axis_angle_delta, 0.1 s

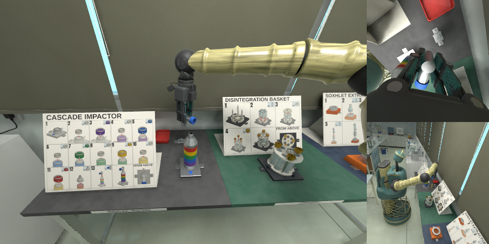R 641 76 202, 1 3 -100, 83 -56 -1, 25. Base. Camera 139 12 471, 85 12 -51, 14 -99 0

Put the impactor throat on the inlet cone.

position: -2.2 -0.7 1.9; rotation: -0.04 0.05 -1.00 9.3; gripper: 1.6
base: 0.0 0.0 0.0
